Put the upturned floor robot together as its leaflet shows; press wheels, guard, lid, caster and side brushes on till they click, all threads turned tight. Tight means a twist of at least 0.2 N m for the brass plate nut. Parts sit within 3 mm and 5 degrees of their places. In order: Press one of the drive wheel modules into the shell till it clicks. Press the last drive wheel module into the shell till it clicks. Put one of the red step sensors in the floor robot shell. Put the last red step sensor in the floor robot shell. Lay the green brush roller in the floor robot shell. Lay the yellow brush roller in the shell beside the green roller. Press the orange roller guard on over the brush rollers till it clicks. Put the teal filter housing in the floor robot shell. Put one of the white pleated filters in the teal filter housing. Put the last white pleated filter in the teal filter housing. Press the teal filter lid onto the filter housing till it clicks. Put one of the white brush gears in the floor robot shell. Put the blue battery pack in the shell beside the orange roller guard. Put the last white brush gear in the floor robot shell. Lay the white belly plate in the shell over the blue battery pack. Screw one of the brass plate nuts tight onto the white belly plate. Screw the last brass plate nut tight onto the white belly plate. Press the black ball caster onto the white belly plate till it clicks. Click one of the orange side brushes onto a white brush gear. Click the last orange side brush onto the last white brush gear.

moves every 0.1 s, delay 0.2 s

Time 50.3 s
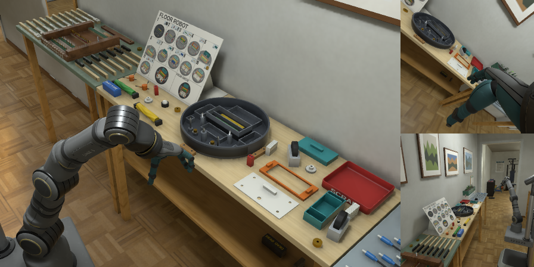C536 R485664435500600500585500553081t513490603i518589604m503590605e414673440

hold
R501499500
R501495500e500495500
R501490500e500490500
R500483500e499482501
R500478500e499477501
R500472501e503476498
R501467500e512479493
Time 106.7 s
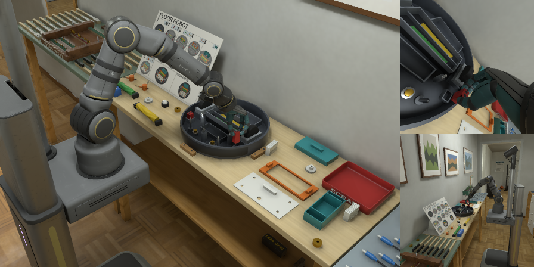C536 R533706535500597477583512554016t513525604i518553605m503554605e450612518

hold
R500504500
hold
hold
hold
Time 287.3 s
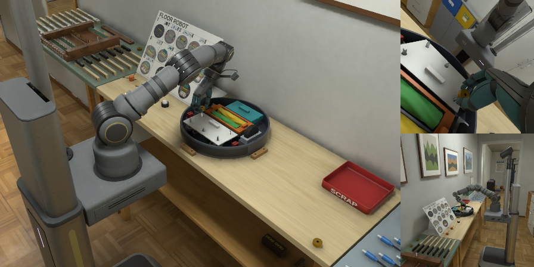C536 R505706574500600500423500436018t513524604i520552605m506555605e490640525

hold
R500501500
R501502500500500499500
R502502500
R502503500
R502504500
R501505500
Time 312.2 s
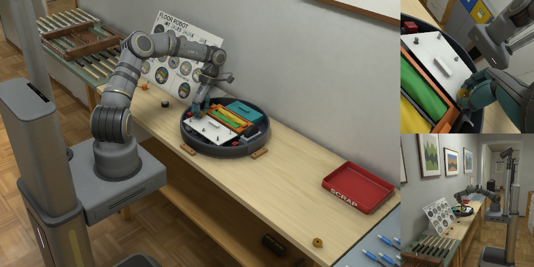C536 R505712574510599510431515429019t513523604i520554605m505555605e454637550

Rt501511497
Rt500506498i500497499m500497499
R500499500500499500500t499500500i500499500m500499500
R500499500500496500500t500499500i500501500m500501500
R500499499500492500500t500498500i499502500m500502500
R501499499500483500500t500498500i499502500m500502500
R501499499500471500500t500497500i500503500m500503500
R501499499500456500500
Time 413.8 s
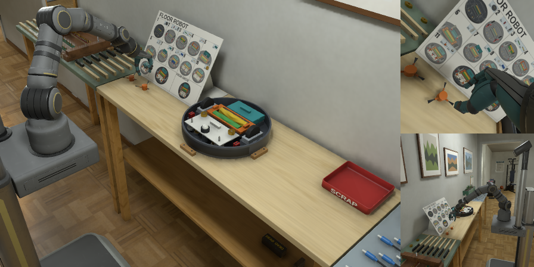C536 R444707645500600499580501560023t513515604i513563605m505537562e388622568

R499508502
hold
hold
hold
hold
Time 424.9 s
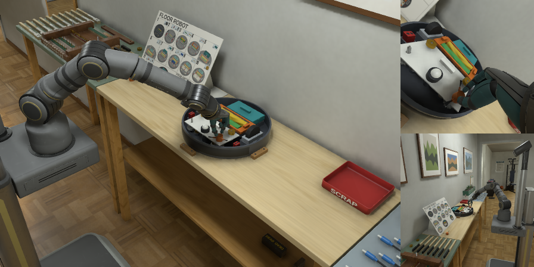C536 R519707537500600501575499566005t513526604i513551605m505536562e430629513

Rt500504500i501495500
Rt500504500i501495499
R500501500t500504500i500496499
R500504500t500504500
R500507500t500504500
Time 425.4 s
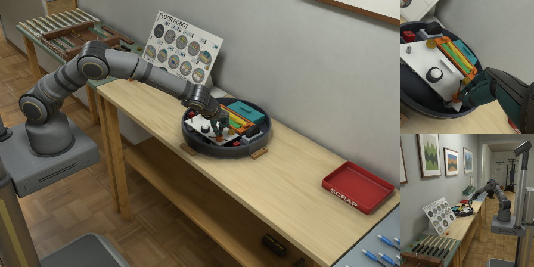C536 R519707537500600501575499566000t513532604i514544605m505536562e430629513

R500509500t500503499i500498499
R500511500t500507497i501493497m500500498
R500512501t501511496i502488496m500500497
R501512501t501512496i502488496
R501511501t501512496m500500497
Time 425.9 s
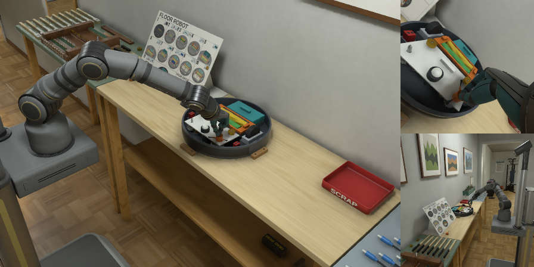C536 R519708537500600501575499566000t513534604i514543605m505536561e430629512

R501512501i502489495m500500497
hold
R501513501m500500497
hold
Rm500500497
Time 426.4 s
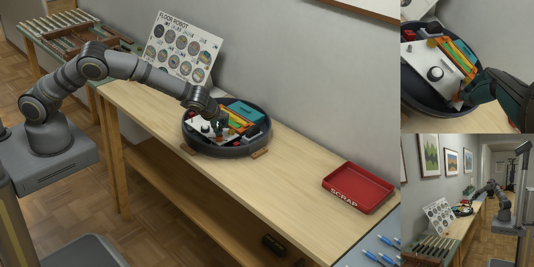C536 R519708537501600501575499566000t513534604i514542605m505536556e431629512

hold
Rm500501498
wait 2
R502501501t501510497i502492497
R501500501t500498499i500504500m500499504
R501495501t500485500i499517501m500498506
R498489504t500481500i498521500m500500506
R489484515i498520500m500500505
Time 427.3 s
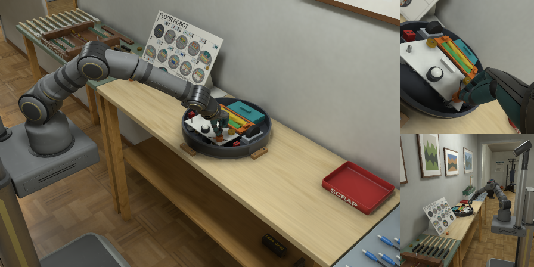C536 R519708537500600501575500566000t513533604i515543605m505537555e431629513

R478482531i499510500m500501503
R466486548m500500503
R458491560
R452496568
R450499570
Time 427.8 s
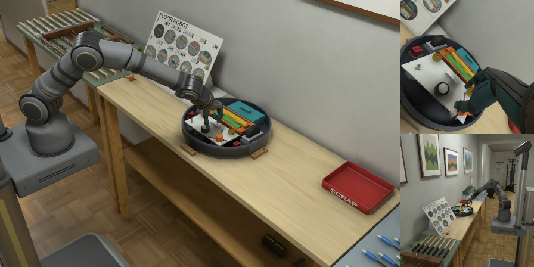C536 R513702547500600501575499566023t513515604i513564606m505536562e426623516

R449500571
R449500572499500501500
R449500572
R449500572
R449500571
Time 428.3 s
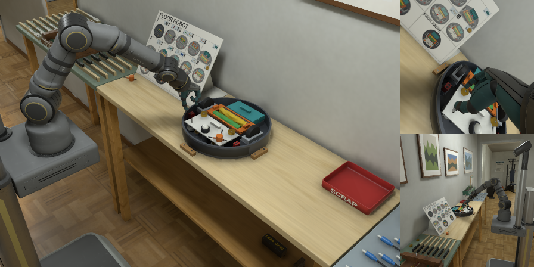C536 R493702574500600500575500566023t513515604i513564606m505536562e415614526

R449500572
R449499572
R448499572
R448499572
R448500573
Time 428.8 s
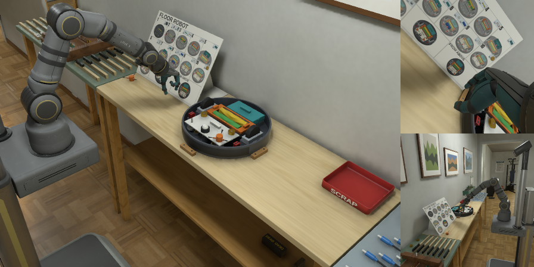C536 R473702602500600499575501566023t513515604i513564606m505536562e405612541

R448500573
R448500573
R448499572
R448499572
R448499572
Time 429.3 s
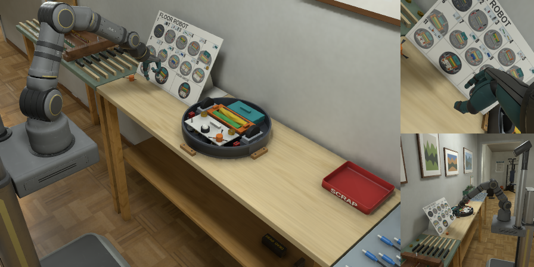C536 R453702630500600499575501566023t513515604i513564606m505536562e394615557

R448501571
R450506569501501500500
R454513563
R466523547
R478529529
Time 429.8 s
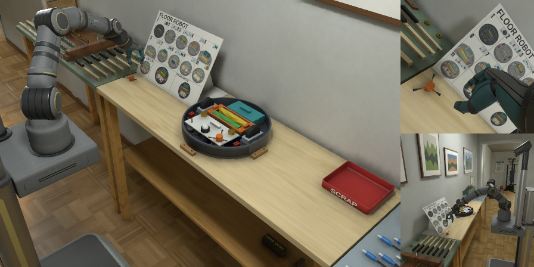C536 R433703658500600499575501566023t513515604i513564606m505536562e384625572

R490526513
R497519505
R500510501
hold
hold
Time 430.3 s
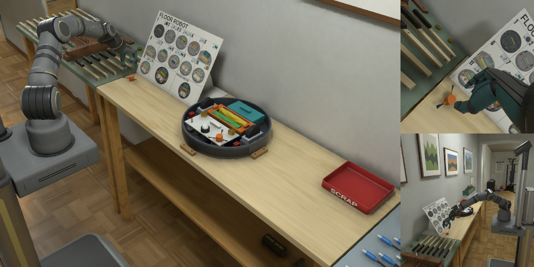C536 R426712668500600500576500565023t513515604i513564606m505536562e381636580

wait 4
R501499499
hold
hold
R501503498
R501508498
R501517498
R501525498
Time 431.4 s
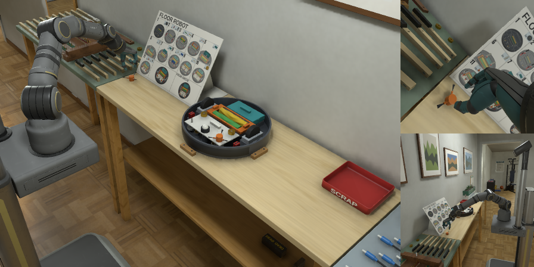C536 R426713668500600500576500565023t513515604i513564606m505536562e381637580

R501526498
R501523499
R500515499
R500509500
hold
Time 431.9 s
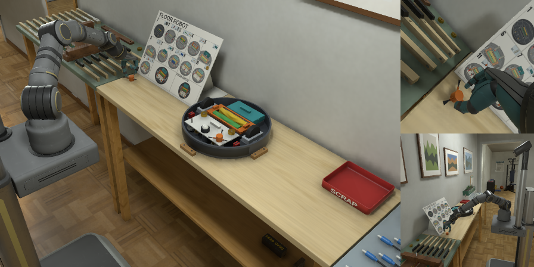C536 R426721667500600500576500565023t513515604i513564606m505536562e381640582

hold
R501500499
hold
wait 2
Rt500506500i500494500
R501500499
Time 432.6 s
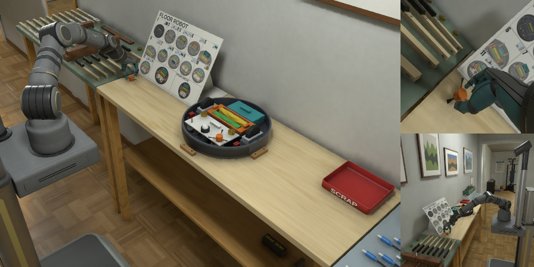C536 R426723667500600500576500565023t513515604i513564606m505536562e381642583

Ri500494500
Rt500505500i500494500
Ri500494500
R500500500t500504500i500494500
Rt500501500i500497499
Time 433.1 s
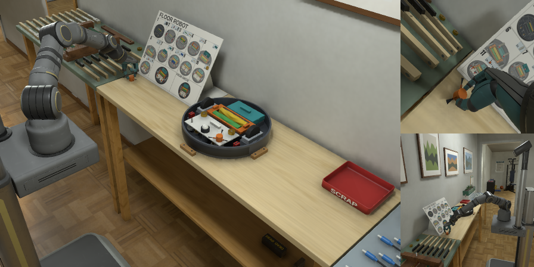C536 R426724667500600500576500565013t513521604i513556606m505536562e381642583

Rt500507498i501492497m500500499
Rt501512497i502488496m500500497
R501500499t501514496i502487496
R501499499t501514496i502487496m500500497
R501493499t501514496m500500497
R501485499
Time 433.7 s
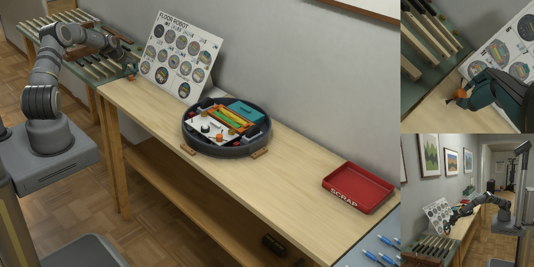C536 R426724667500600500576500565010t513522604i513553605m505537560e381642583

R501469499m500500497
R503455496
R512446483
R523446467m500500498
R535459450
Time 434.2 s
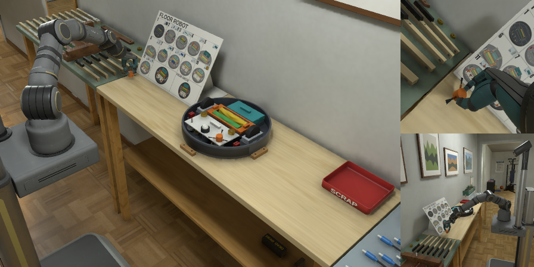C536 R426716667500600500576500565010t513523604i513554605m506537556e381638581

R543474438499500500500
R547488431m500501498
R549495428
R549498427
R549499426
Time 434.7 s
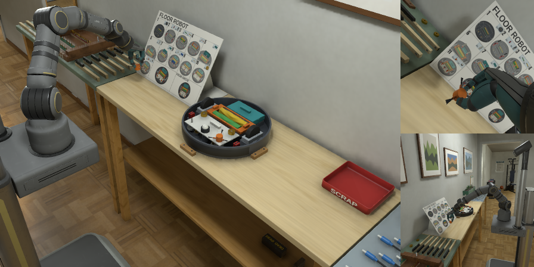C536 R439702649500600500576500565010t513523604i513554605m506537554e385622568

R549500426
R550500427
R550499427
R550499427
R550499427
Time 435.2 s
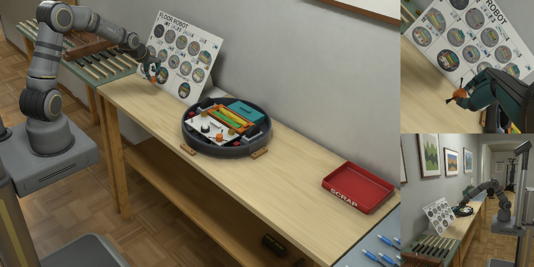C536 R458701621500600500576500565010t513523604i513554605m506538553e395613553

R550499426
R551499426500501500500
R550499426
R549500428
R547501431
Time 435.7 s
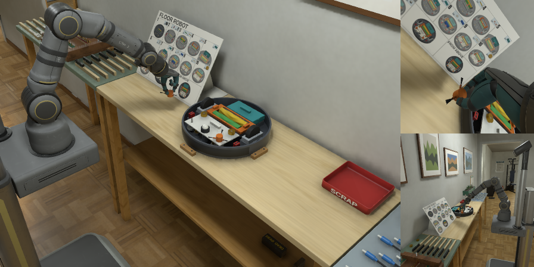C536 R477701593500600500576500565010t513523604i513554605m506538553e405611537

R539504442
R530507455e517509483
R518509472
R509509486
hold
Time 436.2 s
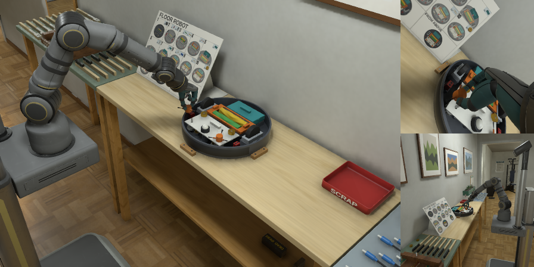C536 R494702568500600500576500565010t513523604i513554605m506538553e414614526

R502503498
R501501500
hold
hold
hold
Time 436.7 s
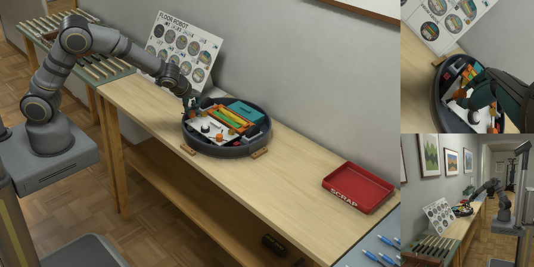C536 R496705565500600500576500565010t513523604i513554605m506538553e416615525

hold
hold
R499500501
hold
hold
R500500500
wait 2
R501501500
R501503499500501500500
R501504499
R501506499
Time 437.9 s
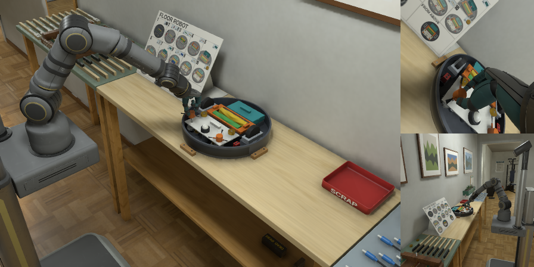C536 R496705565500600500576500565010t513523604i513554605m506538553e416615525

R501506499
R501506500
R500506500
R500506500
R500506500
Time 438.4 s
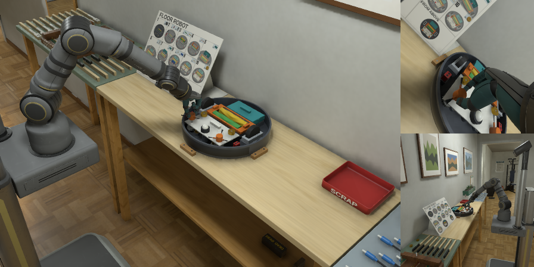C536 R496707565500600500577500564010t513523604i513554605m506538553e417616525

R500506500
R500505500
R500504500
hold
hold
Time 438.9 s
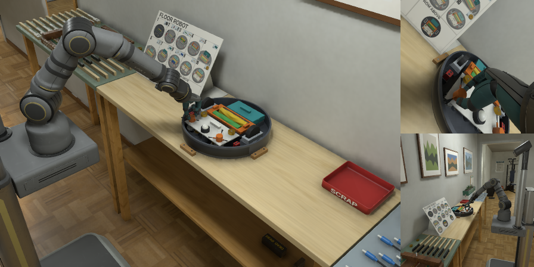C536 R496709565500600500577500564010t513523604i513554605m506538553e418616524

hold
R500499500t501510497i501490497
Rt500503499i500497499
R501498500t500499500i500501500
R500497500t500499500i500501500
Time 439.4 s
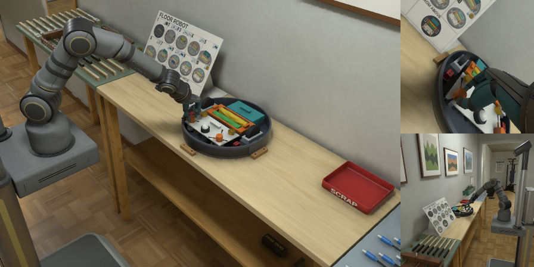C536 R496710565500600500577500564010t513523604i513554605m506538553e419617524

R499493500t500498500i500502500
R498491500t500498500i500502500
R498492500t500497500i500503500
Rt500499500m500500502
Ri500502500m500500505
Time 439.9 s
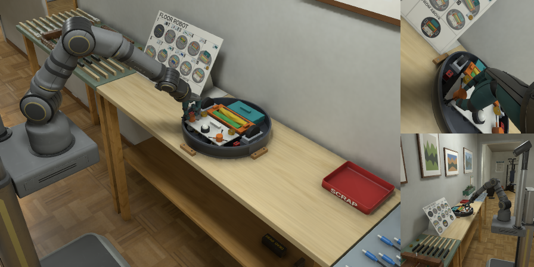C536 R496708565500600500577500564014t513520604i513556605m506538553e418616524

Rm500498506
Rm500499506
Rm500500505
Rt500502500i500497500
Rt500504500i500495500
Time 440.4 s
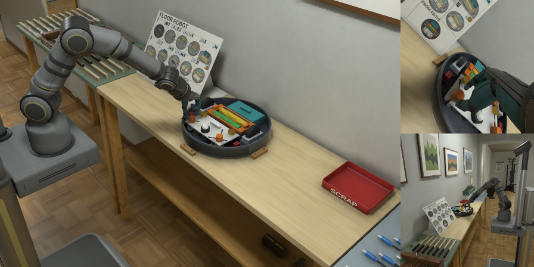C536 R495707565500600500577500564016t512519604i513559605m506536559e417615524

Rt500504500i500495500
Rt500504500i500495500
Rt500504500i500495500
R500499500i501495500
Rt500503500i501494500
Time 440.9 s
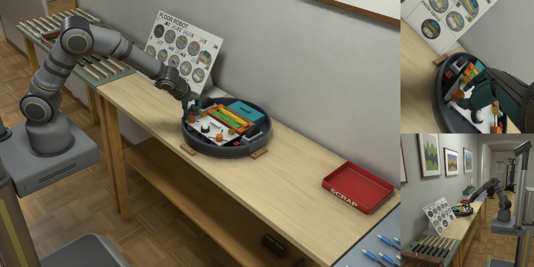C536 R495707565500600500577500564010t513523604i513554605m506537562e417615524

Rt500503500i501494500
R500500500t500504500i500494500
Rt500504500i501494499
Rt500504500
R500502500t500504500
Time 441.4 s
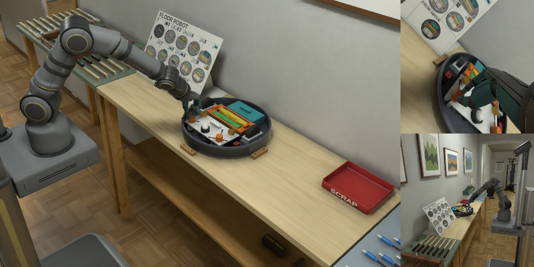C536 R495707565500600500577500564002t513528604i514546606m506537562e417615524

R500505500t500504500i500499500
R500507500t500504500
R500508500t500505500
R500510500t500503499i500498499
R501511500t501507498i501494498m500500499
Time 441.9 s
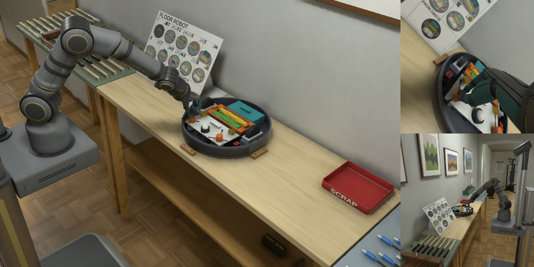C536 R495707565500600500577500564000t513532605i514542605m506537562e417616524

Rt501506497m500500497
R501511500i501495498
Rm500500497
hold
hold
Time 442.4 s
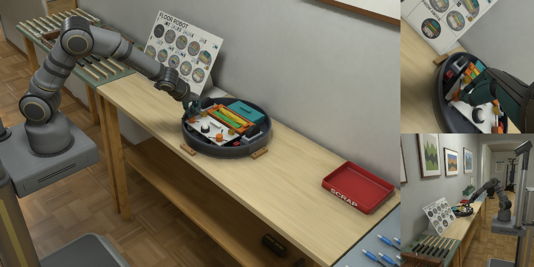C536 R495708565500600500577500564000t513532604i514542605m506537560e418616524

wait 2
R501500500t500504499i500500499
R500499500t499486502i498519503m500500501
R500496500t500465501i498540501m500500504
R500489500t500459499i497546499
R500479500i500538496m500500502
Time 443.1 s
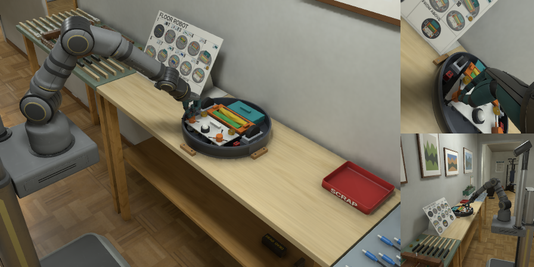C536 R495708565500600500577500564003t512527605i514546605m506537558e417616524

R499466499i501516496m499500501
R494453494
R488444489
R481444484i500501500m500500501
R478450481
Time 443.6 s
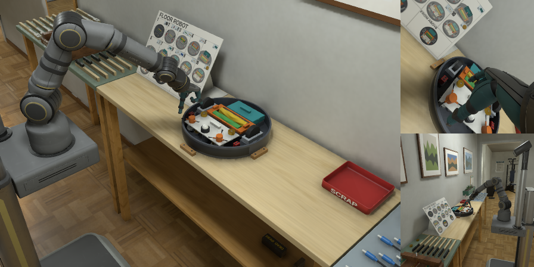C536 R495697564500600500577500564060t513490603i513587604m505537562e412613525

R480462482
R484472486
R489483491i500501500
R494490495
hold
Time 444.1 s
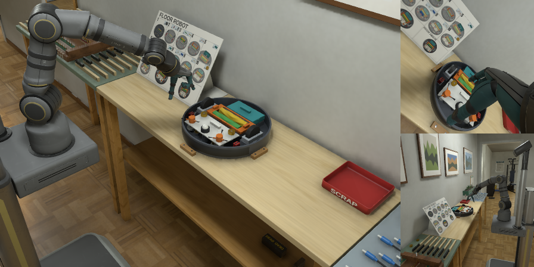C536 R487680558500600500577500564061t513490603i513588604m505537563e397607525

hold
hold
hold
hold
hold
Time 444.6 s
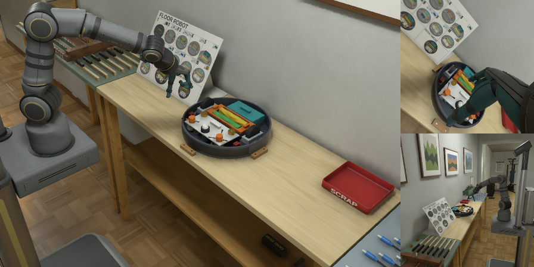C536 R486678557500600500577500564060t513490603i513588604m505537563e395606525

hold
hold
hold
hold
hold
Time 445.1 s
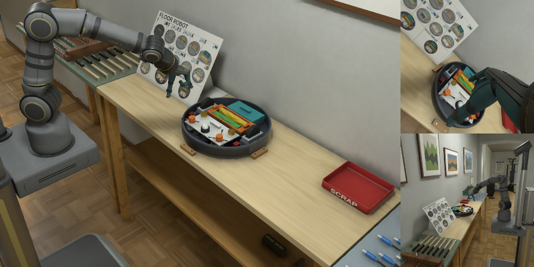C536 R486678557500600500577500564060t513490603i513588604m505537563e395606525

done
